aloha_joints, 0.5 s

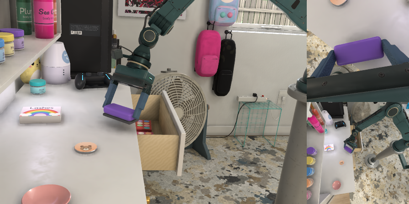R joints 19 52 94 -29 18 -53, 558 -60 833, 35 36 -87, 72 -69 0, 99. Camera 622 826 1163, -16 -93 -32, -99 15 7
[0.340, 0.913, 1.643, -0.500, 0.312, -0.921, 0.90]

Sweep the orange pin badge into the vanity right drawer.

[0.129, 1.051, 1.305, -0.570, 0.508, -0.852, 0.81]
